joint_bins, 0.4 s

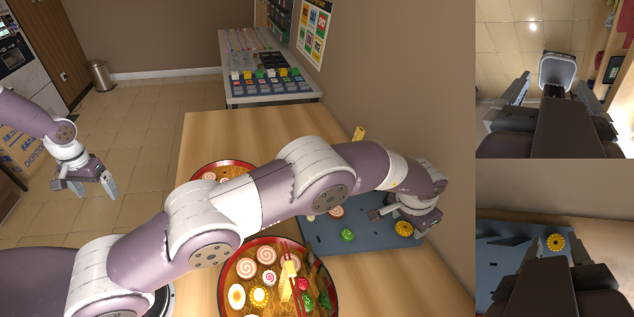R joints 66 62 3 54 2 36 -4, 326 -780 56, 19 -38 -91, -89 -45 0, 54. L joints -21 6 28 116 0 31 21, 341 78 78, 0 0 -100, 0 -100 0, 94. Torso joints 623. Base. Camera -52 -392 594, 74 10 -67, 10 -99 -3

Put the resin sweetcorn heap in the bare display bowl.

128 131 130 128 128 122 128 147 128 128 128 128 128 128 128 255 128 128 128 128
